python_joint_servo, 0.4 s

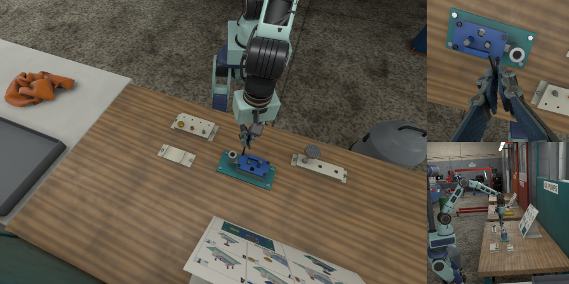R joints -8 30 -19 91 12 60 154, 555 -50 152, 1 1 -100, 21 -98 -1, 4. Torso joints 368. Base. Camera 888 -139 681, -52 -1 -85, -4 100 1
arm.servo_j([-0.139, 0.531, -0.330, 1.590, 0.204, 1.047, 2.684])
arm.gripper.move(0.004)
torso.move(0.368)
base.move(0.000, 0.000, 0.000)

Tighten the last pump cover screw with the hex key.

arm.servo_j([-0.021, 0.517, -0.166, 1.580, 0.102, 1.049, 1.946])
arm.gripper.move(0.000)
